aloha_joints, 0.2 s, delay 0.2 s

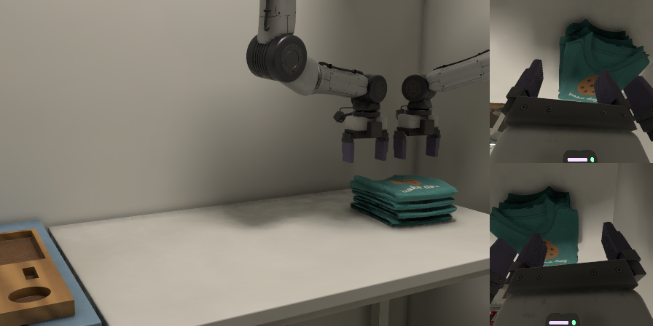R joints -32 20 -17 108 7 -72 -153, 154 -243 147, 0 0 -100, -7 -100 0, 94. L joints 6 3 -77 84 7 -82 -108, 165 -81 147, 0 1 -100, -7 -100 -1, 87. Torso joints 712. Base. Camera -984 816 385, 89 -43 -18, -43 -90 0
[0.103, 0.058, -1.344, 1.463, 0.114, -1.437, -1.880, 0.93, -0.558, 0.352, -0.299, 1.884, 0.129, -1.251, -2.671, 1.00, 0.712, 0.000, 0.000, 0.000]

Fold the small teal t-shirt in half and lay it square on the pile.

[0.103, 0.046, -1.345, 1.396, 0.114, -1.383, -1.885, 0.84, -0.530, 0.370, -0.342, 1.813, 0.134, -1.195, -2.637, 0.85, 0.712, 0.000, 0.000, 0.000]
